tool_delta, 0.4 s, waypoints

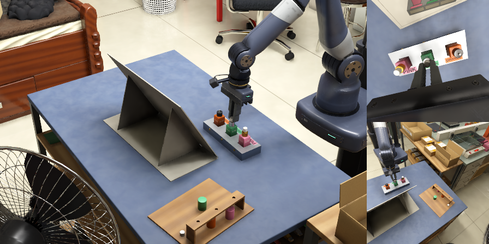R 159 1052 1536, -7 100 -5, -54 0 84, 13. Base. Camera 1150, 0 57 82, 100 1 0

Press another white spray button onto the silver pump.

R499501506500500500487 B500500500
